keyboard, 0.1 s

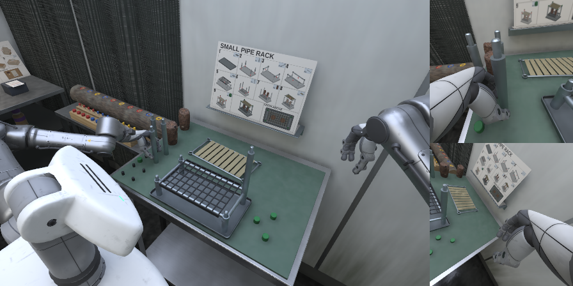R 379 408 480, 0 100 -1, 6 1 100, 35, tips 14 25 134, 26 77 136, 6 76 135, -11 43 71. L -235 682 824, 46 88 -13, -28 1 -96, 35, tips 14 -25 134, 26 -76 136, 6 -76 135, -11 -43 71. Base. Camera 745, 3 60 80, 100 -4 0

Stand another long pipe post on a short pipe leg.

L> x4 thumb 0 -3 0 index 0 3 0 middle 0 3 0
